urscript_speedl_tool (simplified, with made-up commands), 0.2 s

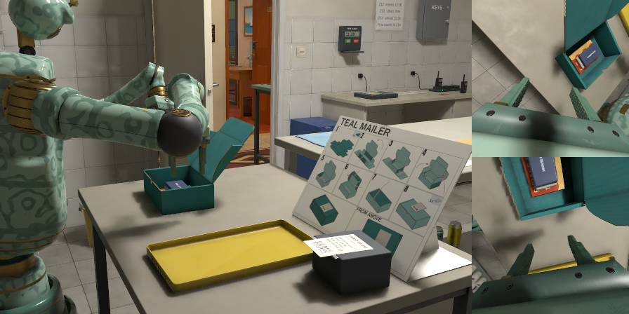R -127 344 1214, 0 100 2, 92 0 39, 67. L -228 318 1602, 28 88 -37, -46 -22 -86, 81. Base. Camera 478, 0 25 97, 100 0 0

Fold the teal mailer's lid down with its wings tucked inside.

right: speedl(in_tool([-0.171, 0.133, -0.052, 0.09, 0.76, 0.05]), a=5)
right: rq_move(57)
left: speedl(in_tool([0.100, -0.092, 0.032, -0.40, 0.41, 0.76]), a=5)
left: rq_move(67)
set_base([0.000, 0.000, 0.00])
